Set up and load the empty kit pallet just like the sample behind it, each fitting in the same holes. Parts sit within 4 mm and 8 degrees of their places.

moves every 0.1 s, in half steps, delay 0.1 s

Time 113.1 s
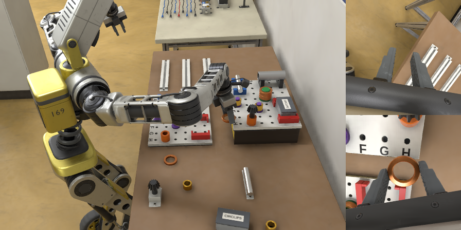C538 R539717521521598505526499404051e501652452 L425692668515594531592475531026e350667644

R409512593500520500500e516480583
R409518591500520500500e515488589
R409520589502520502500e509492598
R413522587502520502500e503496600
R420524578500518500500e497500598
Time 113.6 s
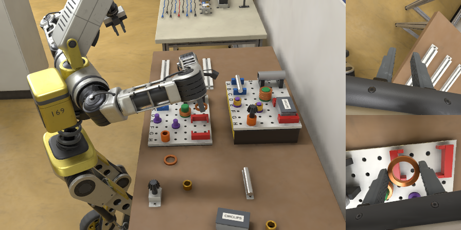C538 R514721545521598501508500400051e505647475 L425692668515594531592475531026e350667644

R441520559500512500500e494504576
R464514538502508500500e494504546
R483508517
hold
hold
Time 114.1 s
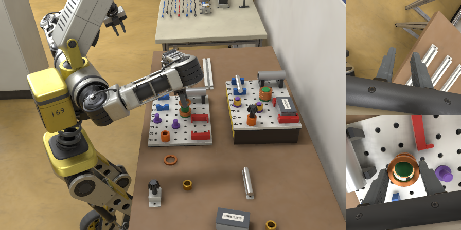C538 R500726559521598499497500400051e504648493 L425692668515594531592475531026e349667644

hold
hold
R500510500
R500522500
R500532500
R502532500
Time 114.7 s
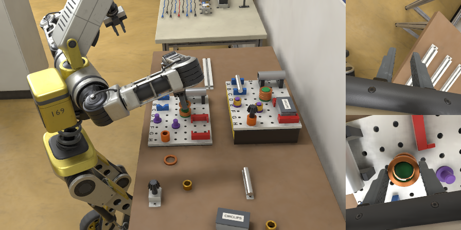C538 R500729559521598499498500400051e504649493 L425692668515594531592475531026e349667644

R500526500
R500518500
R500510500
hold
hold
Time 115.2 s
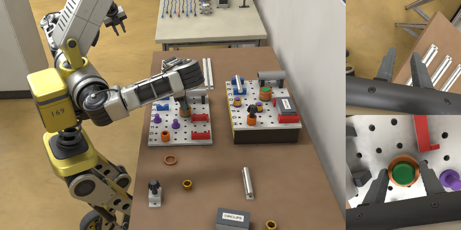C538 R500734559521598500498500400051e504652495 L425692668515594531592475531026e349667644

R500500500500500500511
hold
hold
hold
R500492500
R500478500
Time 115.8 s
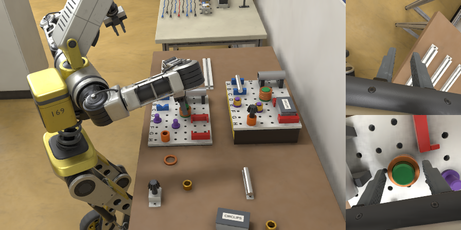C538 R500734559521598500498500400062e504653495 L425692668515594531592475531026e349667644

R500460496
R497442488498500502500
R492438466498500506500
R485450437501500512500
R479472407501500518510
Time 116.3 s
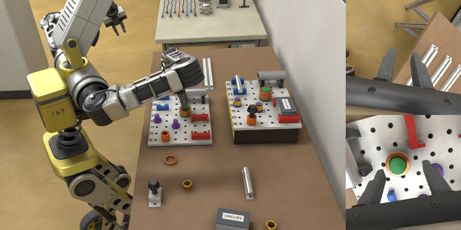C538 R499721554518598499498500400062e504647489 L425692668515594531592475531026e349667644

R474494387499500522500e496500382
R472512379499500522500e489518372
R469524377499500522500e481536369
R469534375499500524500e467542372
R469538377499500524500
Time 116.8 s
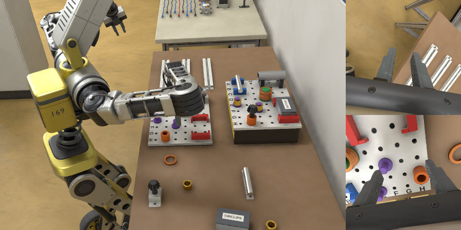C538 R493721527501600500498500400072e502650457 L425692668515594531592475531026e349667644

R472542383499500522500
R474544389499500520500
R477540409499500518500
R485530441499500512500
R492518468498500506500
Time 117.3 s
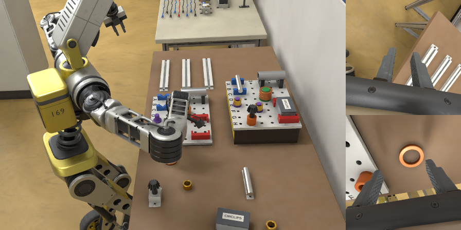C538 R486733496481598501498501400072e486663427 L425692668515594531592475531026e349667644

R497508486
hold
hold
hold
R498512502
R494526502
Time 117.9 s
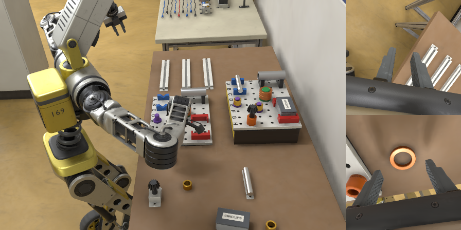C538 R485734493479598500498500400072e483666423 L425692668515594531592475531026e349667644

R492540500
R492544498
R494534498
R496520500500500500460
R498508502500500500460
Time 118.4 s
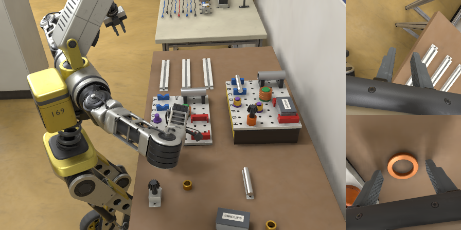C538 R483743493479598500498500400072e485667425 L425692668515594531592475531026e350667644

R500502500500500500460
R500502500500500500490
R500498500500500500490
R500486500500500500490
R500468506
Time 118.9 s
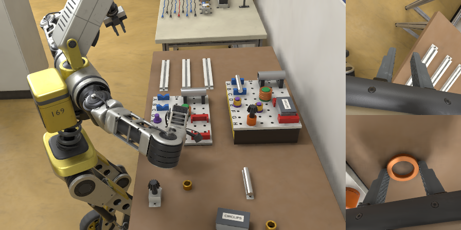C538 R483744493479598500498500400050e485667426 L425692668515594531592475531026e350667644

R508448532
R515438563
R523442593
R528452613
R531464625
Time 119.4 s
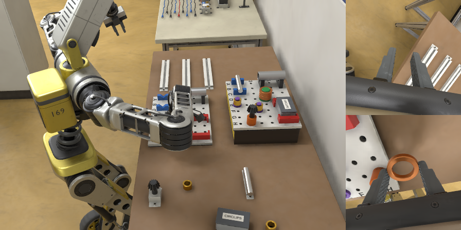C538 R487730509479598500498499400050e493661435 L425692668515594531592475531026e350667644

R531472627
R533480628
R533486628
R531494625
R530498615
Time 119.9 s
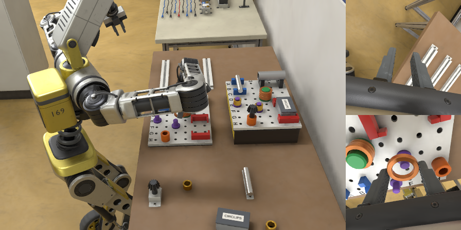C538 R495724543479598499498499400050e506655469 L425692668515594531592475531026e350667644

R523506585
R515512551
R509510522
R504504506
hold
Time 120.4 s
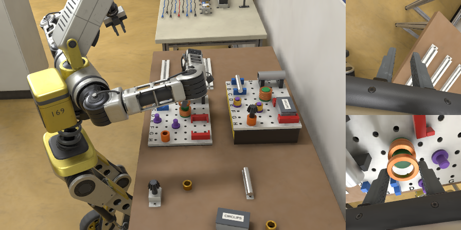C538 R499726559479598500498500400050e506658489 L425692668515594531592475531026e350667644

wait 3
R502500498
hold
R502500500
hold
hold
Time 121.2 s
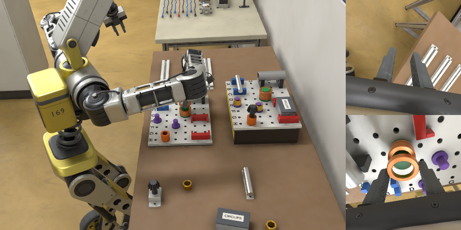C538 R499726559479598500498500400050e507658488 L425692668515594531592475531026e350667644

R500508500
R500518500
R500524500
R500522500
R500518500
